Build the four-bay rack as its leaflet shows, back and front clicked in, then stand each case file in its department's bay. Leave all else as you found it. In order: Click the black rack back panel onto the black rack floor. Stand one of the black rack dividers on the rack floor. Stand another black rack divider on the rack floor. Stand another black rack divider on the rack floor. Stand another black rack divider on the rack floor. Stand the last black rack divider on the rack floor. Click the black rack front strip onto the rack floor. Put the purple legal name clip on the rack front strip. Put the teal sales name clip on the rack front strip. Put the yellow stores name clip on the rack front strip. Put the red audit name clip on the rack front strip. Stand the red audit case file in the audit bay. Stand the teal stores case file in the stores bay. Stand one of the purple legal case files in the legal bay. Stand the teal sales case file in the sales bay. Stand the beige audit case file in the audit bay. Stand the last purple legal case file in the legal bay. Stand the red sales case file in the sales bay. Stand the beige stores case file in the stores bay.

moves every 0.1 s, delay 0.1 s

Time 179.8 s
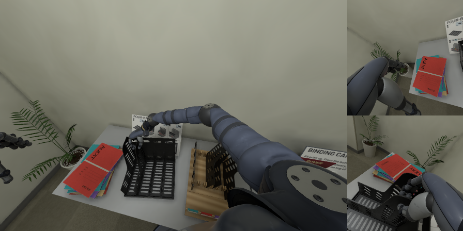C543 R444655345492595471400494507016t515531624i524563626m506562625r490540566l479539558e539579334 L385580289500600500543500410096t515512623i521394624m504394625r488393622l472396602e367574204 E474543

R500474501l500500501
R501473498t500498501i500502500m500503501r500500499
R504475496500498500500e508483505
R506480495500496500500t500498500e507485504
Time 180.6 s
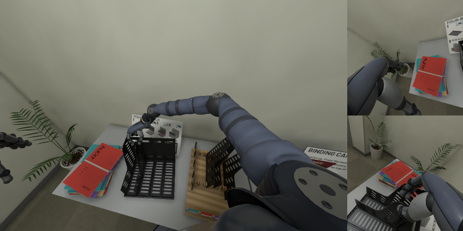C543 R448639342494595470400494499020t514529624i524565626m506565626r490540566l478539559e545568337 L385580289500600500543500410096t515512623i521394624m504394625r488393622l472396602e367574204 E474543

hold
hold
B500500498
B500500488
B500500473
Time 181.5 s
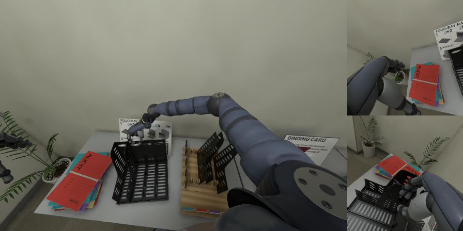C543 R448639342494595471400494498020t514529624i524565626m506565626r490540566l478539559e543568338 L385580289500600500543500410096t515512623i521394624m504394625r488393622l472396602e368574201 E474543

B500500429
B500500432
B500500437
B500500445
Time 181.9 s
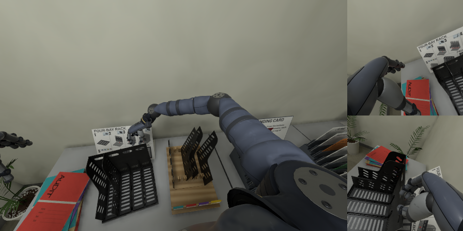C543 R448639342494595470400493498020t514529624i524565626m506565626r490540566l478539559e543568338 L385580289500600500543500410096t515512623i521394624m504394625r488393622l472396602e368575201 E474543

B500500456
B500500470
L499500498 B500500486
R497499498 L498500497
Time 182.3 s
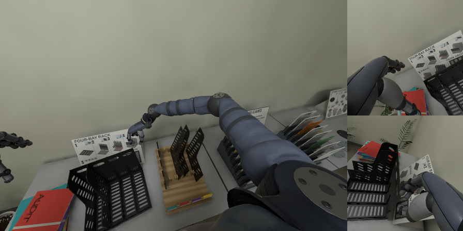C543 R448639342494595470400493498020t514529624i524565626m506565626r490540566l478539559e545568337 L385580289500600500543500410096t515512623i521394624m504394625r488393622l472396602e367574204 E474543

hold
hold
hold
hold
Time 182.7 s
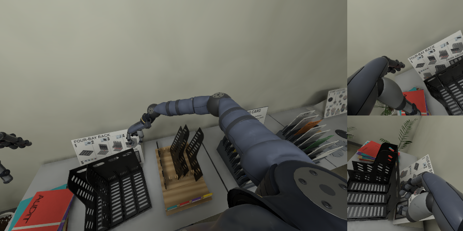C543 R448639342494595471400494498020t514529624i524565626m506565626r490540566l478539559e546568337 L385580289500600500543500410096t515512623i521394624m504394625r488393622l472396602e368574205 E474543

R515500506502499502500
R529500512504498504500
R543501517505497506500
R554501521507497508500e552506493
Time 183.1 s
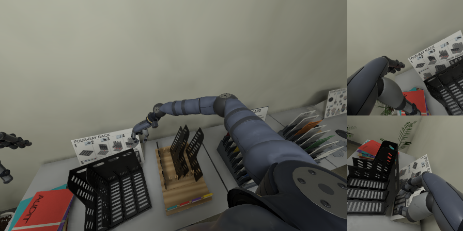C543 R456639345491596474401490496020t514529624i524565626m506565626r490540566l478539559e552569337 L385580289500600500543500410096t515512623i521394624m504394625r488393622l472396602e368574204 E474543

R560501524507497509500e554506489
R560501524507496509500e550508485
R558502523507496508500
R556502523507496508500
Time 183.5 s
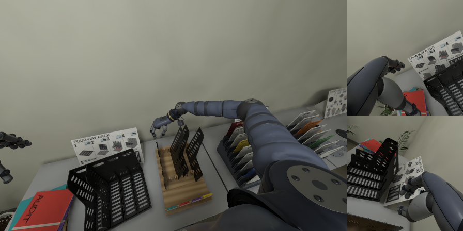C543 R481639356479597485403477489020t514529624i524565626m506565626r490540566l478539559e575572332 L385580289500600500543500410096t515512623i521394624m504394625r488393622l472396602e367574204 E474543

R557502524507496509500
R559502525507496509500e528503484
R558502524506496509500
R551504521506496508500
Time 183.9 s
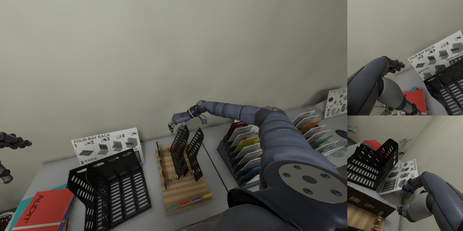C543 R506640367467594494408466480020t514529624i524565626m506565626r490540566l478539559e591575324 L385580289500600500543500410096t515512623i521394624m504394625r488393622l472396602e367574204 E474543

R535512514504497505500e505514491
R517517508502499503500e497517495
R505513503e496512498
hold
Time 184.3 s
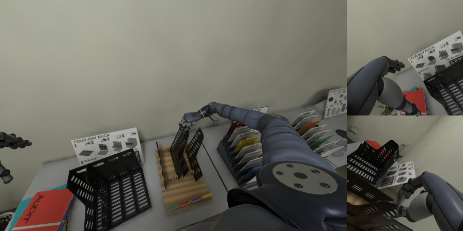C543 R519645372460592497411460476020t514529624i524565626m506565626r490540566l478539559e593580320 L385580289500600500543500410096t515512623i521394624m504394625r488393622l472396602e367574204 E474543

R499501499
hold
hold
hold
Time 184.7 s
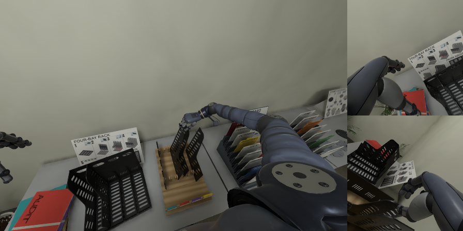C543 R519645372460592497411461476020t514529624i524565626m506565626r490540566l478539559e593581320 L385580289500600500543500410096t515512623i521394624m504394625r488393622l472396602e367574204 E474543

R498507500
R495514499
R494517498501499500500
R495517498e492513499
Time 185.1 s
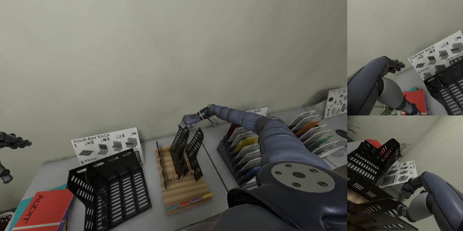C543 R518649372460592497411461475020t514529624i524565626m506565626r490540566l478539559e592583320 L385580289500600500543500410096t515512623i521394624m504394625r488393622l472396602e367574204 E474543

R495517498e492514498
R495516497
R498510499
Rt500498501
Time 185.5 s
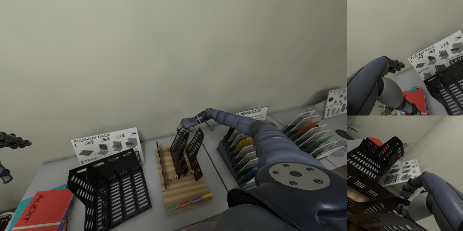C543 R515656371460592498411461475018t515531624i524565626m506565626r490540566l478539559e589588320 L385580289500600500543500410096t515512623i521394624m504394625r488393622l472396602e367574205 E474543

R502502501
Rt500502501i500494500m500495500
Rt500504500m500494499
Rt500505500i500493500m500494500
